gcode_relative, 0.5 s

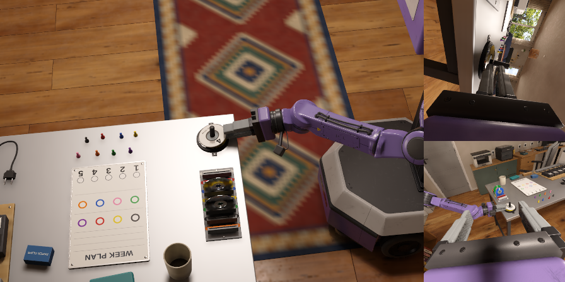R 479 -71 298, 29 92 -26, 95 -29 4, 94. L 613 205 32, 98 -4 -20, 20 -1 98, 12. Camera 693 1364 1602, -2 -58 -81, -100 9 -4

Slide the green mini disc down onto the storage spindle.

T1 G91 G1 X0.0 Y0.1 Z0.0
T2 G91 G1 X-28.8 Y25.5 Z10.0 A10.2 B2.6 C-4.2 S11.6
